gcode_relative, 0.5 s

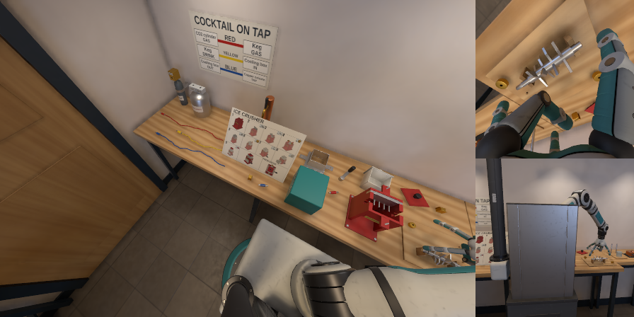R 476 -525 89, 14 1 -99, 99 5 14, 158, tips 0 29 101, 95 -31 141, 69 95 129, -68 94 130, -95 -31 141. Base. Camera 3 219 840, 48 28 -83, 50 -87 0

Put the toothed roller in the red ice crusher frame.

G91 G1 X0.0 Y-2.2 Z-32.8 A0.3 B0.2 C-0.3 S158.0
